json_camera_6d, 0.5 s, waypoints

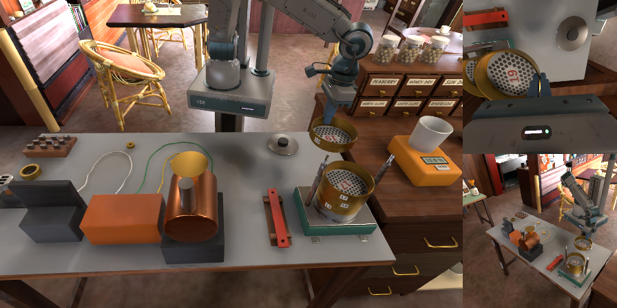R 284 -105 748, -4 72 69, -4 -69 72, 3. Base. Camera 659, 3 -72 -69
{"arm": {"position": [0.284, -0.105, 0.748], "rotation": [-0.998, -0.005, -0.056, -0.037, -0.692, 0.721], "gripper": 0.003}, "base": [0.000, 0.000, 0.000]}

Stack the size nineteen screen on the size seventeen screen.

{"arm": {"position": [0.308, -0.030, 0.685], "rotation": [-0.999, -0.004, -0.054, -0.037, -0.688, 0.725], "gripper": 0.000}, "base": [0.000, 0.000, 0.000]}
